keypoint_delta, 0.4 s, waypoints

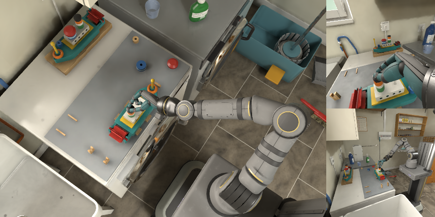R -60 1111 368, -74 60 -29, -38 -2 93, 0, tips 14 30 104, 13 48 106, 5 37 62. Base. Camera 1264, 4 95 31, 100 -5 0

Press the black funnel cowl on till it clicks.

R501512499502501496499501505t498501500i500500500m499500500
